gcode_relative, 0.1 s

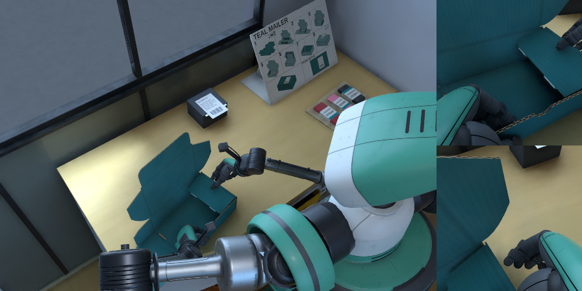R 458 122 74, 3 64 -76, 80 -48 -37, 42, tips 20 27 124, 20 81 128, 4 86 125, -13 93 122, -27 94 107. L 324 238 28, 0 -57 -82, -97 -19 12, 0, tips 18 -41 123, 23 -53 125, 4 -53 123, -12 -52 120, -27 -56 108. Base. Camera -189 484 1205, 54 -31 -78, -51 -86 0

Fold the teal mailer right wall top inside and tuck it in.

T1 G91 G1 X-1.3 Y0.8 Z-1.6 A-1.2 B0.4 C-0.2 S61.3
T1 M100 (thumb) -0.5 -2.8 -0.4
T1 M100 (ring) 0.0 -2.5 0.0
T1 M100 (little) -0.4 -1.2 0.2
T2 G91 G1 X0.0 Y0.0 Z0.0 A0.0 B0.0 C0.0 S0.2
